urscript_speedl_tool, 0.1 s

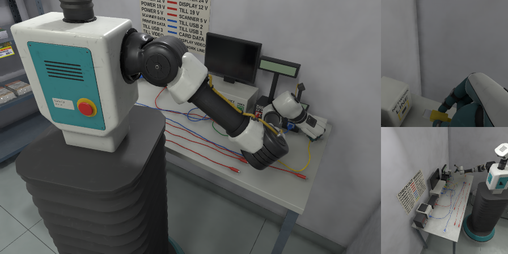R 505 622 826, 30 86 41, 84 -3 -54, 3, tips 16 33 125, 16 59 126, 6 45 63, -10 43 56, -22 42 51. Base. Camera 695, 2 59 81, 100 -3 0

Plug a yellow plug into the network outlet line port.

speedl(in_tool([0.026, 0.023, 0.125, -0.03, 0.06, 0.19]), a=5)
rq_move(255)
set_thumb([0.000, 0.000, 0.000])
set_index([0.000, 0.000, 0.000])
set_middle([0.000, 0.000, 0.000])
set_ring([0.000, 0.000, 0.000])
set_little([0.000, 0.000, 0.000])
set_base([0.000, 0.000, 0.00])
